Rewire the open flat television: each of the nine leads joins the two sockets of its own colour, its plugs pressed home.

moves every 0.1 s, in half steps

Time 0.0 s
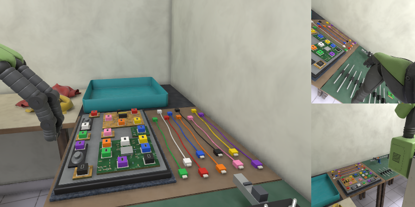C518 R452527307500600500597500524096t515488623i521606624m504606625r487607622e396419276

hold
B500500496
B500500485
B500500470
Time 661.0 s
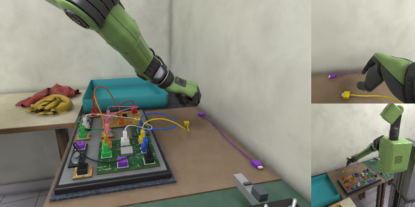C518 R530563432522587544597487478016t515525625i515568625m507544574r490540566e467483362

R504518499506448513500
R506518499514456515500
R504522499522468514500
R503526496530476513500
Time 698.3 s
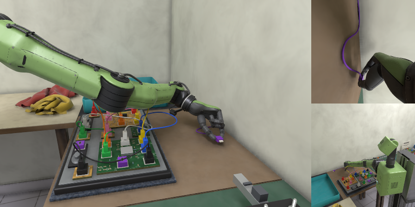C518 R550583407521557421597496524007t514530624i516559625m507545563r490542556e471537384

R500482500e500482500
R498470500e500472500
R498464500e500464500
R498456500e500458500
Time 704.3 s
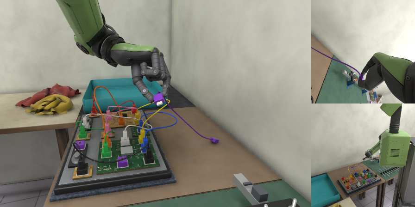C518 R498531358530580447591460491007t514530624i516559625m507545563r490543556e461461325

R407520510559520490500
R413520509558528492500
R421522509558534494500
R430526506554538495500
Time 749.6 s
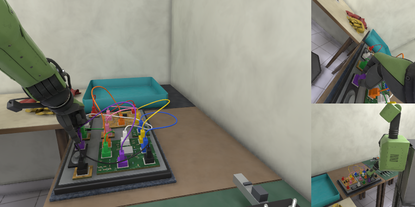C518 R440572388519598507483496599006t515533624i516562626m506545563r490543556e440475308

Rt504533485i506467484
R500502500500498498500i506467484
R497502504501494492500
R495502503499496492500t505533485
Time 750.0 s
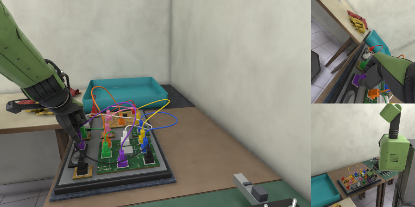C518 R440572388522597508481497598005t514533624i516561625m506545563r490543556e439476307

R497500504497506495500
R502502500497512506500
R507502493502510514500
R508504489503502515500
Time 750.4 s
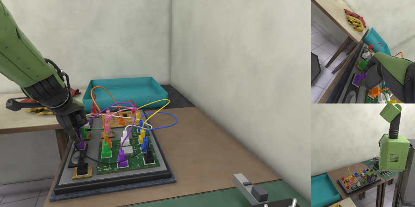C518 R440572388517598506487496599005t514533624i515561625m506545563r490543556e439476307

R508504489505494509500
R501504494503492496500
R496504501495494481500
R497504504494504487500
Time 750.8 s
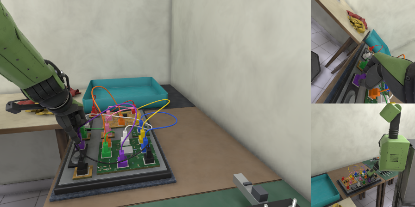C518 R440572388521598508482496598005t514533624i515561625m506545563r490543556e439476307

R506502501500518512500
R511504496501520518500
R505508493494508501500
hold
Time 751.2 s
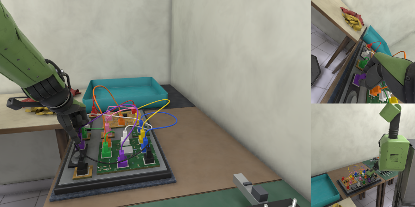C518 R440572388518598504492498600005t513533624i515561625m506545563r490543556e438476307

R503506494500500502500
R507506493503502507500
R507508493500502502500
hold
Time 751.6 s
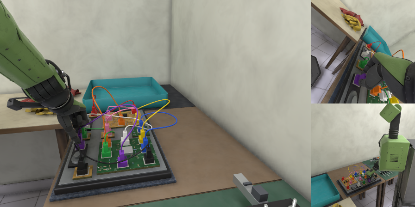C518 R440572388516599505492497600005t513533624i515561625m506545563r490543556e439476307

hold
hold
hold
R505506493t506536483i507465482
R505506493498500498500
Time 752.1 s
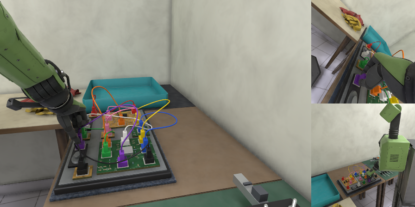C518 R440572388516599505492497600005t513533624i515561625m506545563r490543556e439476307

R503508494497496493500i507464481
R503508494497496491500
R507508493499508504500t507536482
R512508490499520516500
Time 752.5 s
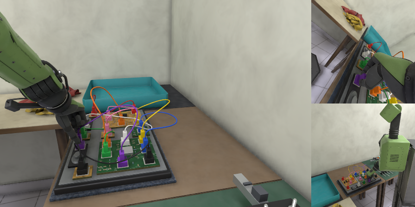C518 R440572388519598504491498600004t512534624i516561625m506545563r490543556e437477307

R512510492496516510500
R507510495494506497500
R506512491499502496500
R508512487502500500500
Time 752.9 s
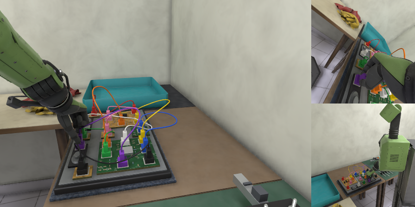C518 R440573388515599502499498600004t511534624i516562626m506545563r490543556e437478307

hold
R508514489498500500500
R508514491496500497500
hold
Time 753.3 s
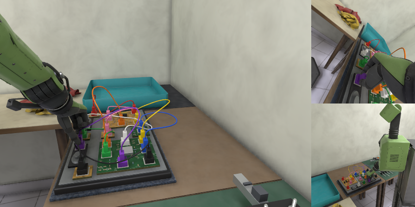C518 R440573388515599503499497600004t512534624i516562626m506545563r490543556e436479307

R508508491
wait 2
Rt508537482i507463480
hold
R508510491498498498500
R508512491497496493500
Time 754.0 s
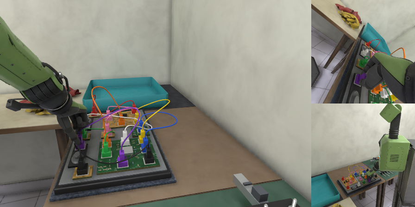C518 R440574388516599504498497600004t512534624i516561625m506545563r490543556e436479306

R510512492498502500500
R512512490499510506500
R512514490497510506500
R510514490496506499500
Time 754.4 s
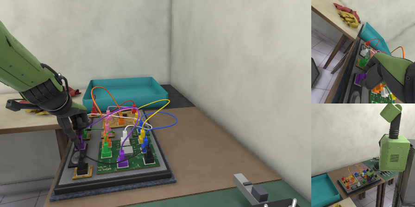C518 R440574388515599503501496600004t511534624i516561625m506545563r490543556e435479306

hold
hold
hold
R510510492498500500500
R505506495t507528488i505473488m500500502r500499502
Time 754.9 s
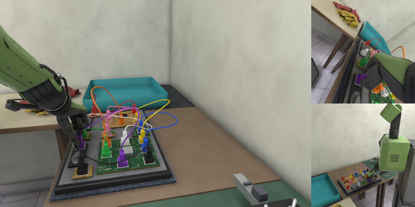C518 R440574388516599503502497600005t511533624i516560625m506545563r490543556e434480306

R503504496t505509497i501492497m500499504r500498506
R502502498500500502500t504494500i499506500m500497508r500498508
R500500498t504493500i499509500m500499509
R498498498500498500500t504493501i499509501r500499505
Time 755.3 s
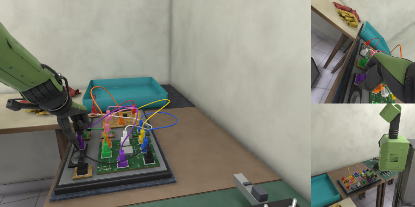C518 R440574388515599502502497600010t514528624i515565625m507542570r490541564e434480306

R496486499498490498500t502496501m500501504
R496476499494480497500t500499500i500501500m500501503
R496464499489474494500t500501500i500499500
R494458501481472491500
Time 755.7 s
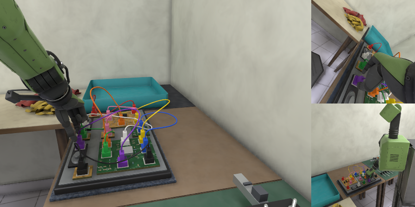C518 R439568388519598499486503599017t515525624i515569625m507544575r490540566e442474308

R489456502478482488500
R489456502478496486500
R490460500484502487500m500500499
R492468499490500490500
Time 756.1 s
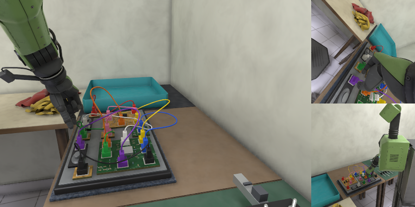C518 R438560387527595487483518597016t515525625i515569625m507544575r490540566e452468313

R498482500495500493500
R500494500498500498500
hold
hold
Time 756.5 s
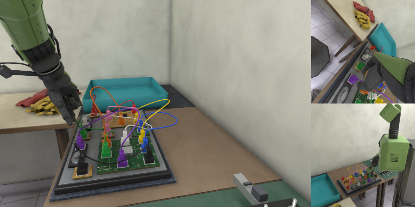C518 R438558387529594485483521596016t515525625i515569625m507544574r490540566e452467314

R500496500e498496498
R500486500e498486498
R500470500e498470500
R500456500e506456503
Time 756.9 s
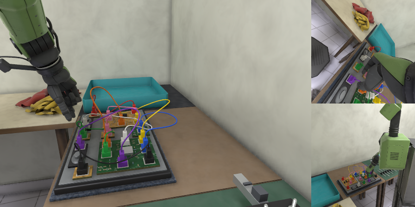C518 R438553387529594485483521596016t515525625i515569625m507544574r490540566e452464314

R500446498e513446508
R500444498e513448508
R500450498e504454503
R500454498e500456500
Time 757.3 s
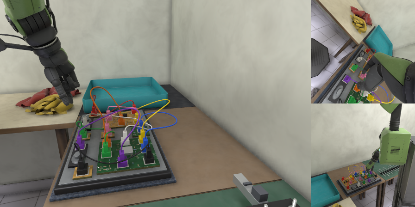C518 R437542388529594484483522596016t515525625i515569625m507544574r490540566e454453315

R501452496e502454500
R501454496e500456500
R500462498e489464492
R502478498e484478489
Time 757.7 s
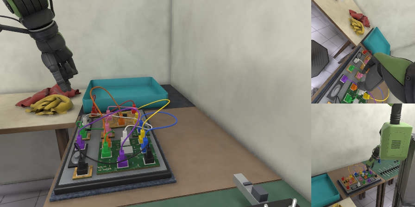C518 R438533387529594485483521596016t515525625i515569625m507544574r490540566e453443315

R500492498
hold
R500500502
hold
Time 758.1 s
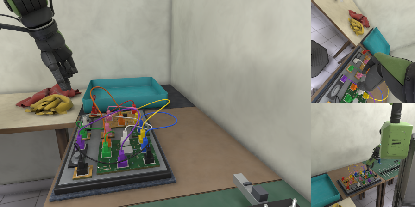C518 R438533387529594485483521596016t515525625i515569625m507544574r490540566e452442314

hold
B500500503
B500500515
B500500533
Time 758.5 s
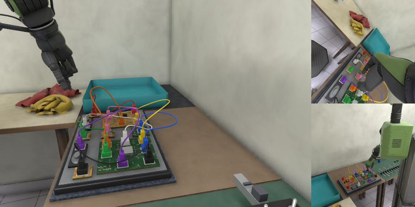C518 R437533388530594486482520596016t515525625i515569625m507544574r490540566e453442315

B500500549
B500500560
R499498504 B500500565
B500500565
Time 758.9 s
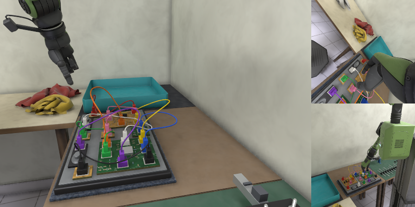C518 R433533405532594491464520591016t515525625i515569625m507544574r490540566e462442333

B500500558
B500500546
R500500498 B500500529
B500500512
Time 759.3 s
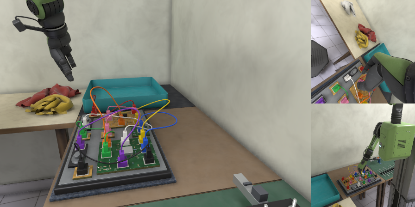C518 R429533415533594495453521586016t515525625i515569625m507544574r490540566e467442350

hold
hold
hold
hold
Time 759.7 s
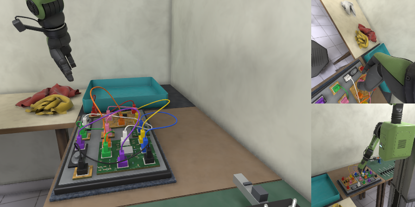C518 R429533415533594495453521586016t515525625i515569625m507544574r490540566e467442350

hold
R501516506507512505500
R502536511513524508500
R502560513521530510500
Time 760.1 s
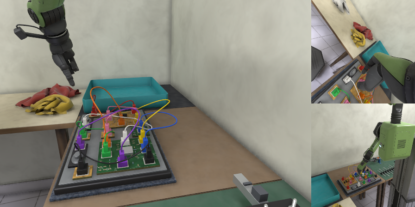C518 R430538417528596498463513592016t515525625i515569625m507544574r490540566e461448344

R499582520525528510500
R498588522521524506500
R502584521514516500500
R507568516508512499500
